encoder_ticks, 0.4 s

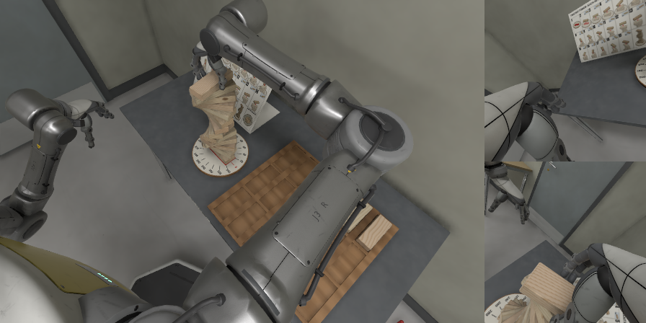R joints 80 42 -63 98 89 -61 1, 667 12 1104, 0 0 -100, 32 95 0, 61, tips 12 12 134, 26 89 136, 7 89 136, -11 44 65. L joints 6 23 -6 140 8 -109 33, 476 337 949, -1 0 -100, -97 -26 1, 104, tips 9 10 133, 25 -112 135, 6 -113 135, -11 -113 131. Torso joints 768. Base. Camera 175 -276 1587, 48 19 -86, 37 -93 1
2955,2524,1336,3167,3058,1359,2055,61,12,12,134,26,89,136,7,89,136,-11,44,65,2113,2312,1979,3644,2136,807,2423,104,9,10,133,25,-112,135,6,-113,135,-11,-113,131,768,0,0,2048

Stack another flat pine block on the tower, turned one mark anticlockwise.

2970,2534,1351,3167,3079,1340,2052,63,13,12,134,25,90,136,7,91,136,-11,43,71,2113,2311,1979,3645,2135,806,2424,104,9,10,133,25,-112,135,6,-113,135,-11,-113,131,768,0,0,2048
